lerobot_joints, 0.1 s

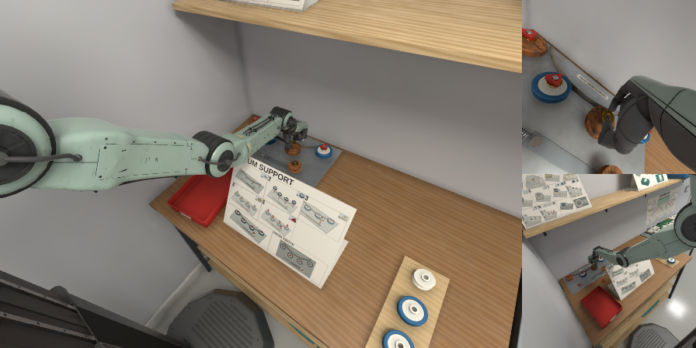R joints -4 40 37 1 -40 -1, 814 75 69, 0 0 -100, 100 9 0, 12, tips 22 34 129, 24 77 130, 8 53 83, -13 49 74. Torso joints 821. Base. Camera 123 -403 855, 45 47 -76, 62 -77 -10
{"j1.pos": -4.1, "j2.pos": 40.0, "j3.pos": 37.4, "j4.pos": 1.0, "j5.pos": -40.4, "j6.pos": -1.3, "grip.pos": 10, "thumb_x.pos": 22.5, "thumb_y.pos": 34.1, "thumb_z.pos": 128.9, "index_x.pos": 23.8, "index_y.pos": 76.7, "index_z.pos": 130.2, "middle_x.pos": 8.0, "middle_y.pos": 52.6, "middle_z.pos": 83.0, "ring_x.pos": -13.3, "ring_y.pos": 49.0, "ring_z.pos": 74.1, "t1.pos": 820.8, "forward.pos": 0.0, "left.pos": 0.0, "turn_left.pos": 0.0}

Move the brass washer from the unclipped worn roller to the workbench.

{"j1.pos": -4.7, "j2.pos": 37.9, "j3.pos": 44.5, "j4.pos": 1.7, "j5.pos": -45.4, "j6.pos": -2.4, "grip.pos": 8, "thumb_x.pos": 22.3, "thumb_y.pos": 35.1, "thumb_z.pos": 128.2, "index_x.pos": 24.4, "index_y.pos": 74.1, "index_z.pos": 129.2, "middle_x.pos": 7.9, "middle_y.pos": 52.6, "middle_z.pos": 81.8, "ring_x.pos": -13.2, "ring_y.pos": 49.7, "ring_z.pos": 73.1, "t1.pos": 820.9, "forward.pos": 0.0, "left.pos": 0.0, "turn_left.pos": 0.0}
